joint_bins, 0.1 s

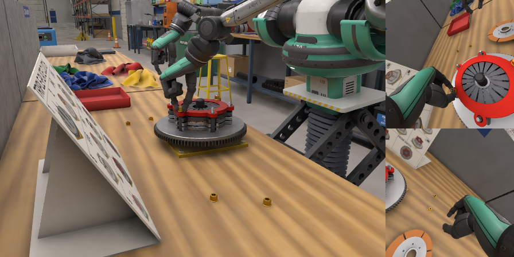R joints 131 84 -118 129 69 -64 47, 464 -283 160, 0 1 -100, 100 4 0, 10, tips 15 29 125, 15 64 125, 7 44 75, -10 40 67, -22 39 60. L joints 130 35 -131 104 111 -28 3, 520 42 120, -1 -1 -100, -60 80 -1, 0, tips 16 -37 124, 16 -60 125, 7 -44 64, -10 -41 57, -21 -41 51. Torso joints 228. Base. Camera 796 821 342, -35 -88 -32, -93 37 -1

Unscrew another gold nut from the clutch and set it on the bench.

128 127 129 130 125 123 136 26 128 128 128 128 128 128 128 128 128 128 128 128 128 128 128 143 115 112 135 105 137 182 0 128 128 128 128 128 128 128 128 128 128 128 128 128 128 128 128 128 128 128
